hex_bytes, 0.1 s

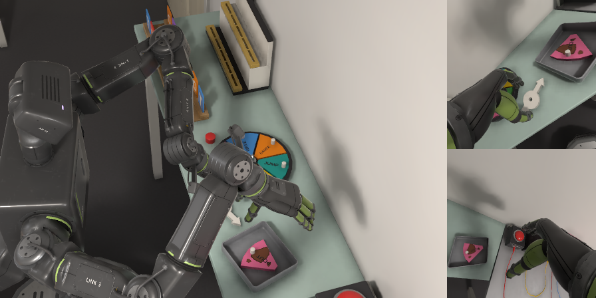R 138 1156 810, 0 100 0, 100 0 7, 96, tips 15 -12 123, 21 106 124, 4 106 125, -13 107 122, -28 104 102. L 29 1426 1058, -1 100 1, -99 -1 -17, 65, tips 15 -7 124, 24 -87 125, 7 -87 125, -10 -40 66, -21 -39 59. Camera 1478, 2 76 65, 100 -2 0

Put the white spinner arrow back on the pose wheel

8008008008008008000008008008008008008008008008008008008008008008008027F7814800800800506800800800800800800800800800800800800800800800
